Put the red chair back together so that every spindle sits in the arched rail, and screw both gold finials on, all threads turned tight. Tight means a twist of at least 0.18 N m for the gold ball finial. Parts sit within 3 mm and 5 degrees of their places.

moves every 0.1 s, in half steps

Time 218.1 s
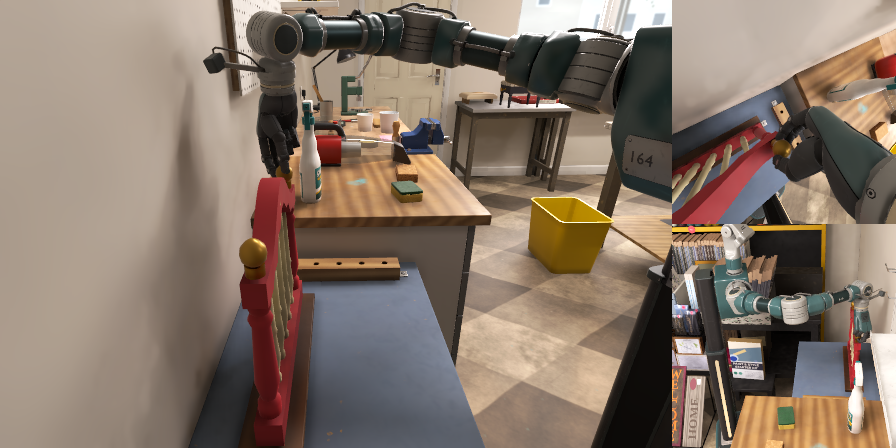C524 R477547428526588460462547579022t514529623i525564625m505568624r490543556l478542551e545492475

R511502502502516498500t508533485i496482493
R515496495t491516493i498485495m500482494
Rt491510496i499485495m500487495
Rt493508497m500488495
Rt492497503i499493498m500496498r500499502l500499501
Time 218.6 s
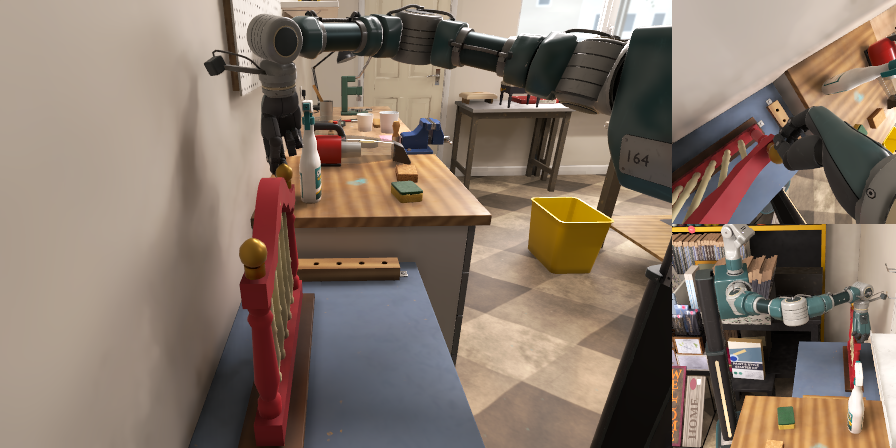C524 R478548431521588459472546584000t530555615i523559624m505558623r490543556l478542551e545492476

Rt491475509i500510501m501512502r500499504l501498505
R508496485498500498500t489463509i501521501m501522502r500497507
Rt488459510i501519501m501523502r500498507
R512488484498496500500t485451509i500512500m500513501l500500502
R515474479t483445507l500500502
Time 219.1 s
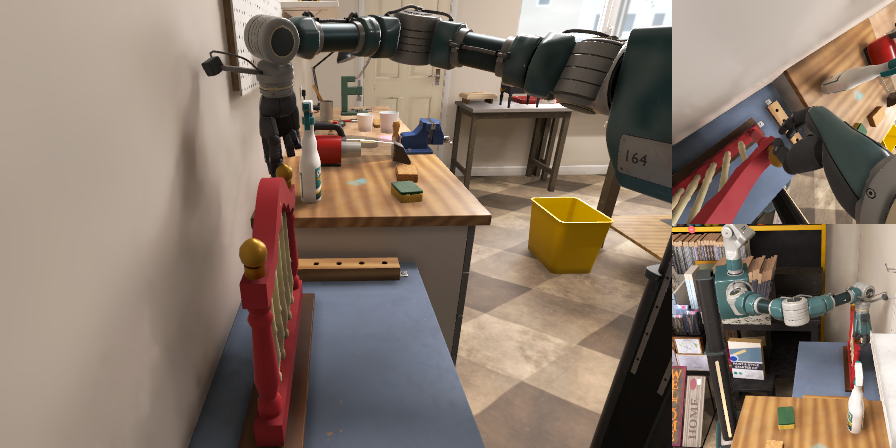C524 R476548432521588458474547584018t528548615i524580625m506581625r490540564l479540556e545492476

R520448476t480440504i500502500r500500502
R528432485t482462499l500500502
R541434506t499503501
R567452516t505518503e539488540
R592462516t506517502l501500501e551494553
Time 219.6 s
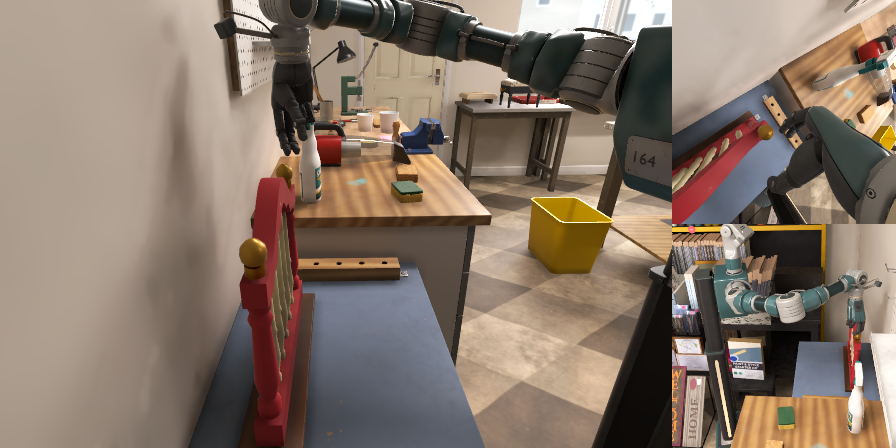C524 R486534429522588458471547584064t512503624i524582625m506582625r490540566l478539559e549488479

R603466512e553500552
R609468509500498498500t501503500
R608470507
R607470509
R599472508
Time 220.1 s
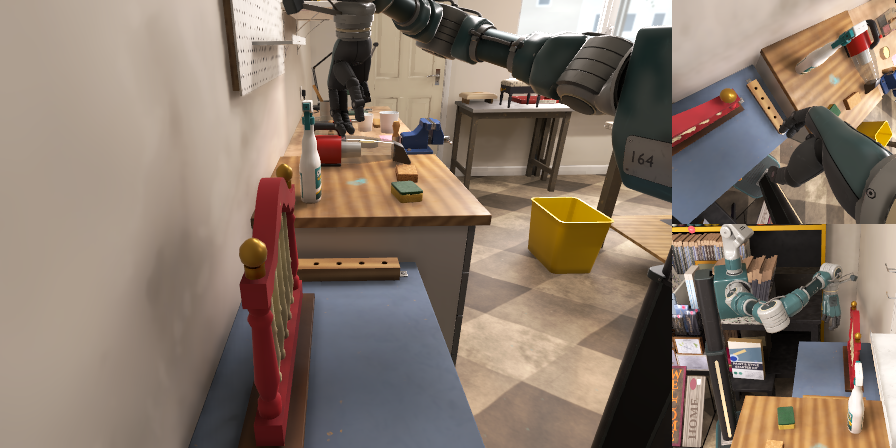C524 R513526433521588458471546584056t515511624i524582625m506582625r490540566l479539559e563491493

R566482506
hold
R504498497
hold
R504498497
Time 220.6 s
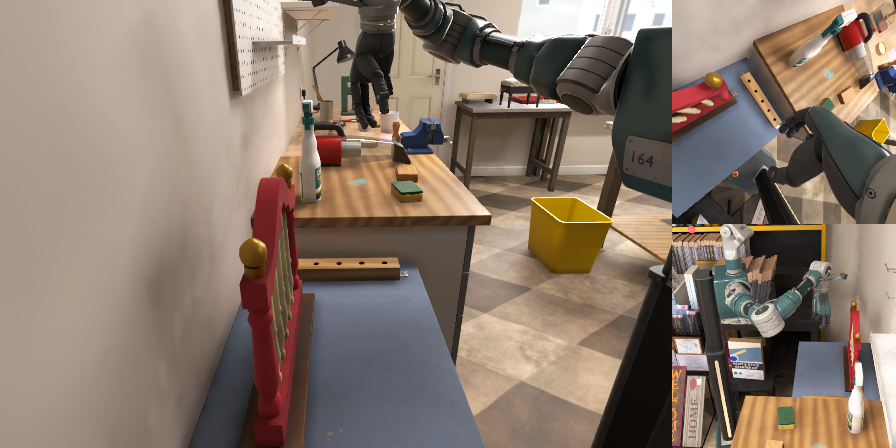C524 R520524435522588459471547584056t515511624i524582625m506582625r490540566l479539559e567492495

hold
hold
hold
hold
hold
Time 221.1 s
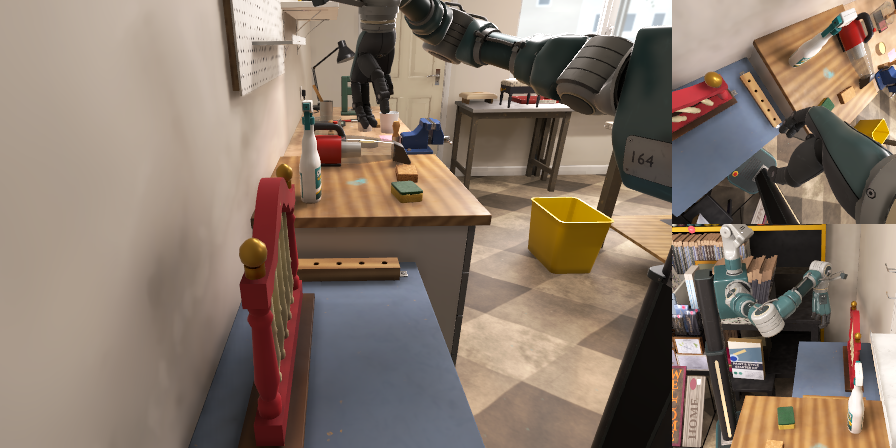C524 R521524435522588459471547584056t515511624i524582625m506582625r490540566l479539559e567492495

hold
hold
hold
hold
hold
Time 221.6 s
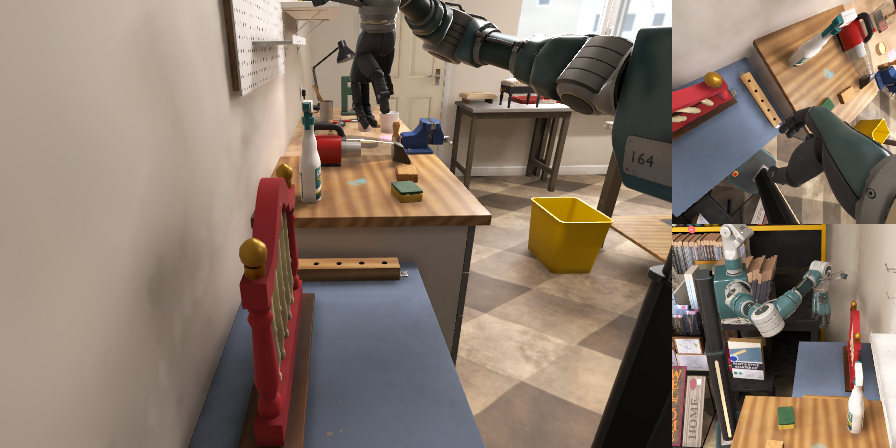C524 R521524435522588459471547584056t515511624i524582625m506582625r490540566l479539559e567492495

done
